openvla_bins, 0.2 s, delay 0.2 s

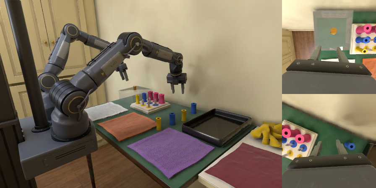R 231 -16 1085, 20 81 55, 91 5 -41, 48. L -122 -116 1329, 28 88 39, 53 19 -82, 53. Base. Camera 412, -7 -96 -27

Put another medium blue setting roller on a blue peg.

146 132 114 129 149 135 118 128 128 128 128 128 128 123 128 128 128
